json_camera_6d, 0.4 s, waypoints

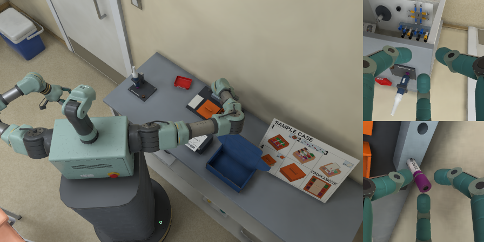R 281 -131 1727, 35 17 92, 67 -73 -12, 30, tips 0 -24 147, 20 12 147, -20 12 147. L -600 -106 1599, 39 32 86, -92 7 39, 33, tips 0 25 147, 21 -12 146, -21 -12 146. Base. Camera 1533, 1 -49 -87
{"right": {"position": [0.281, -0.131, 1.727], "rotation": [-0.649, -0.665, 0.370, 0.674, -0.728, -0.125], "gripper": 0.030, "thumb": [0.000, -0.024, 0.147], "index": [0.020, 0.012, 0.147], "middle": [-0.020, 0.012, 0.147]}, "left": {"position": [-0.600, -0.106, 1.599], "rotation": [-0.067, 0.945, -0.319, -0.919, 0.067, 0.389], "gripper": 0.033, "thumb": [0.000, 0.025, 0.147], "index": [0.021, -0.012, 0.146], "middle": [-0.021, -0.012, 0.146]}, "base": [0.000, 0.000, 0.000]}

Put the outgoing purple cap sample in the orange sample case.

{"right": {"position": [0.282, -0.129, 1.730], "rotation": [-0.643, -0.673, 0.367, 0.683, -0.720, -0.125], "gripper": 0.026, "thumb": [0.000, -0.020, 0.147], "index": [0.016, 0.010, 0.147], "middle": [-0.016, 0.010, 0.147]}, "left": {"position": [-0.600, -0.106, 1.599], "rotation": [-0.067, 0.945, -0.319, -0.919, 0.067, 0.389], "gripper": 0.034, "thumb": [0.000, 0.025, 0.146], "index": [0.022, -0.012, 0.147], "middle": [-0.021, -0.012, 0.147]}, "base": [0.000, 0.000, 0.001]}
